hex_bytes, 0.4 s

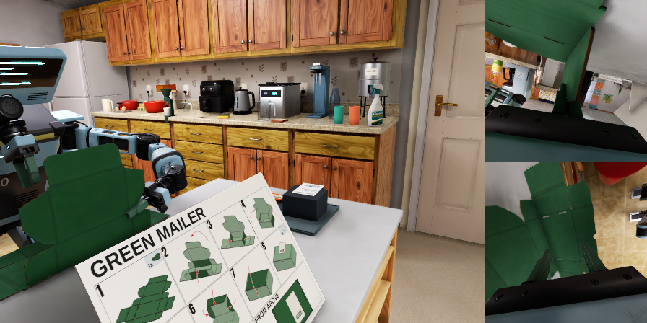R -603 272 895, 29 94 -20, -78 35 52, 56. L -351 390 925, -54 26 -80, 84 4 -54, 2. Base. Camera 469, -1 25 97, 100 3 0

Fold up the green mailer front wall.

72EB2EB59ABF8037F17E480783D8087EF80081FFFF800800800
